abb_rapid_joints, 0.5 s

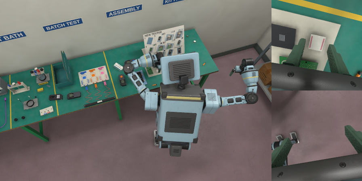R joints 36 97 25 96 100 -111 10, 419 -561 94, 0 0 -100, -1 -100 0, 110. L joints 146 44 -91 114 -75 94 2, 480 180 36, 1 0 -100, -94 -35 -1, 46. Torso joints 202. Base. Camera -637 310 1733, 46 4 -89, 6 -100 -1
T_ROB_R: MoveAbsJ [35.8,97.0,25.2,96.1,100.1,-110.6,10.3], vmax, fine, tool0;
T_ROB_R: g_MoveTo 110.0;
T_ROB_L: MoveAbsJ [145.9,43.7,-91.0,114.3,-74.9,94.4,1.7], vmax, fine, tool0;
T_ROB_L: g_MoveTo 45.9;
Set_torso [201.6];
Set_base [0.0,0.0,0.0];

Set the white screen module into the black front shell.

T_ROB_L: MoveAbsJ [144.5,44.0,-91.5,115.2,-76.5,93.3,1.9], vmax, fine, tool0;
